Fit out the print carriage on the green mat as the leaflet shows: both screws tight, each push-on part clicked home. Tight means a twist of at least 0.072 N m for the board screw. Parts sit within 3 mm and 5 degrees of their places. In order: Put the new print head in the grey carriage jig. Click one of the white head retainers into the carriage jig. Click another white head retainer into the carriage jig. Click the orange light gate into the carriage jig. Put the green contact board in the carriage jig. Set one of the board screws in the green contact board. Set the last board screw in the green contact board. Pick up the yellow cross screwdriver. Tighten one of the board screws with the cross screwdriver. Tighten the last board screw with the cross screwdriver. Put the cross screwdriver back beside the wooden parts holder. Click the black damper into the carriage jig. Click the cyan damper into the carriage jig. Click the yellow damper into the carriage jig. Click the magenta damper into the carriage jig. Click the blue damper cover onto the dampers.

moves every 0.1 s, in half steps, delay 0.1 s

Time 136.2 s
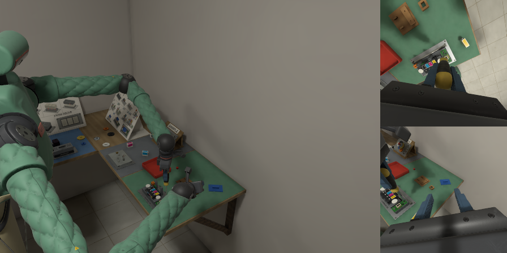C529 R518728523531547583592465486052e439685368 L479745552500600500499500400029e409655653

L496496501500386500500
L496498501500384500500e501522494
L498498502500386500500
L498504502500412500500
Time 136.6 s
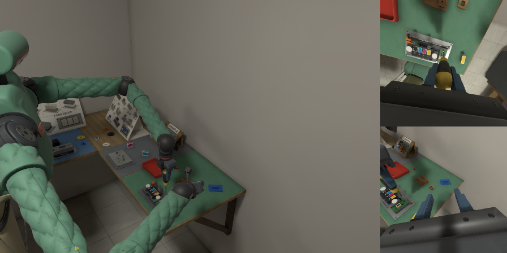C529 R518728523531547583592465486052e439685368 L479745552500600500572500431029e408659653

L498510502500442500500
L498508500500470500500
hold
L496506501
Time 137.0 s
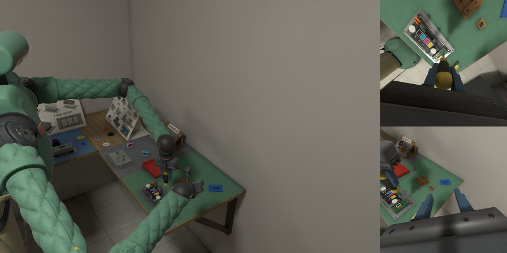C529 R518728523531547583592465486052e439685368 L479746552500600500596500471029e408662653

hold
L496506501498506500500
L496506501500542500500
L496506501500584500500
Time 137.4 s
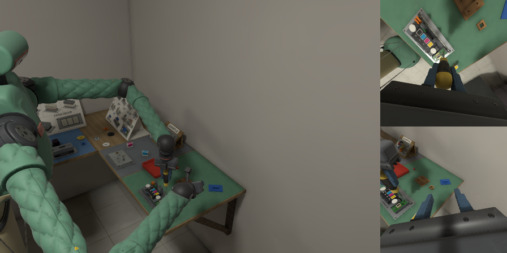C529 R518728523531547583592465486052e439685368 L479746552500600500596500472029e408662653

L496506501500608500500e510486490
L496506501500616500500
L496506499500616500500
L496506499500612500500
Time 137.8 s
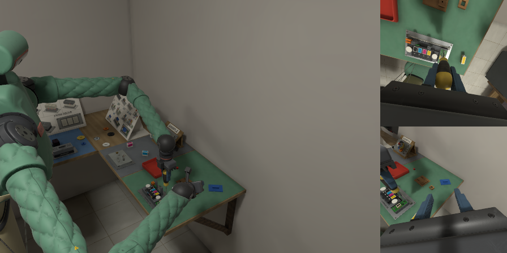C529 R518728523531547583592465486052e439685368 L479746552500600500556500417028e409658653

L496506499498588500500
L496506501498560500500
L496506501498544498500e505500493
L498496502500484500500
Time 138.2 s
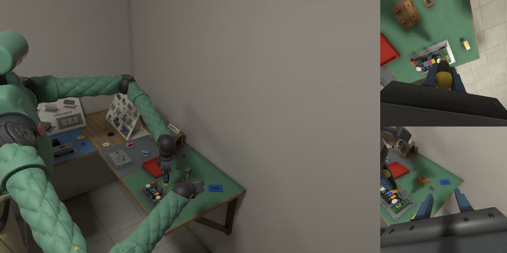C529 R518728523531547583592465486052e439685369 L479746552499600501498501400028e410656652

hold
hold
hold
hold
